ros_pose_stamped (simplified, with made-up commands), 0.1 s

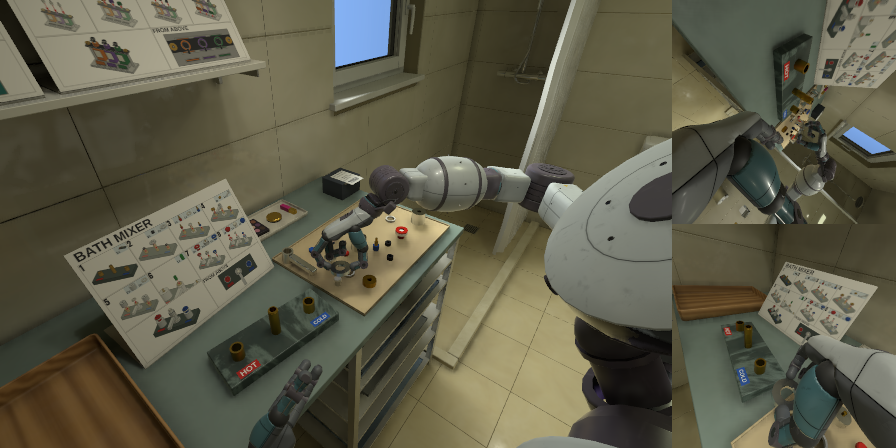R 685 -119 902, -21 26 -94, 80 60 -1, 28, tips 24 25 134, 25 92 135, 9 55 78. L 503 178 972, 7 -85 52, -45 44 78, 119, tips 21 14 152, 30 -130 154, 6 -130 154. Base. Camera 236 388 1504, 56 -61 -56, -75 -67 -1
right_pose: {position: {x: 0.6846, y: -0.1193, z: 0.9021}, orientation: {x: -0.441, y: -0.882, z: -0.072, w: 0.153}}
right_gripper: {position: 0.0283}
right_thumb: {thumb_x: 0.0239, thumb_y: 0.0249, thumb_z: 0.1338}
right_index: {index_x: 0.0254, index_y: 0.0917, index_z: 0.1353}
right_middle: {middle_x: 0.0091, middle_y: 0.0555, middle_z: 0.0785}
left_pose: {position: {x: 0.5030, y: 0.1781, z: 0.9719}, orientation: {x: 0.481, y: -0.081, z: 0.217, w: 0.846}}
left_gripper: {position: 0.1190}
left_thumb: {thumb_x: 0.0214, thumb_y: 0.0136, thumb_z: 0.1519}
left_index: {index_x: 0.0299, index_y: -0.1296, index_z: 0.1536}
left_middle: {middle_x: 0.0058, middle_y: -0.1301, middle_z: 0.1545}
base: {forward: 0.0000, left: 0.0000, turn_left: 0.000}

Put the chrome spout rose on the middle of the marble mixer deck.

right_pose: {position: {x: 0.6896, y: -0.0646, z: 0.9172}, orientation: {x: -0.433, y: -0.885, z: -0.071, w: 0.154}}
right_gripper: {position: 0.0132}
right_thumb: {thumb_x: 0.0242, thumb_y: 0.0335, thumb_z: 0.1312}
right_index: {index_x: 0.0259, index_y: 0.0825, index_z: 0.1326}
right_middle: {middle_x: 0.0090, middle_y: 0.0555, middle_z: 0.0784}
left_pose: {position: {x: 0.5030, y: 0.1783, z: 0.9721}, orientation: {x: 0.481, y: -0.081, z: 0.217, w: 0.845}}
left_thumb: {thumb_x: 0.0214, thumb_y: 0.0135, thumb_z: 0.1519}
base: {forward: 0.0001, left: -0.0002, turn_left: 0.000}
